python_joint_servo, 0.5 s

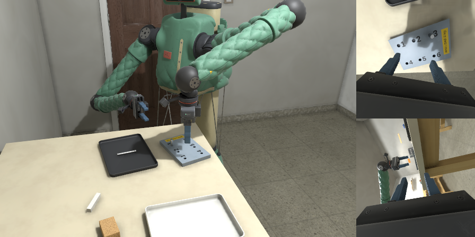R joints 35 26 -61 127 -162 28 -64, 590 188 7, 43 90 0, 0 0 -100, 44. L joints -34 125 20 101 115 -68 -31, 730 536 82, 0 0 -100, -81 -59 0, 76. Torso joints 476. Camera 1512 1107 622, -70 -55 -44, -62 79 0
right.servo_j([0.610, 0.454, -1.057, 2.213, -2.821, 0.480, -1.110])
right.gripper.move(0.044)
left.servo_j([-0.594, 2.174, 0.355, 1.769, 2.011, -1.182, -0.541])
left.gripper.move(0.076)
torso.move(0.476)

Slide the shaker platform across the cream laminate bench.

right.servo_j([0.610, 0.454, -1.057, 2.214, -2.821, 0.481, -1.110])
left.servo_j([-0.679, 2.170, 0.352, 1.761, 1.976, -1.107, -0.535])
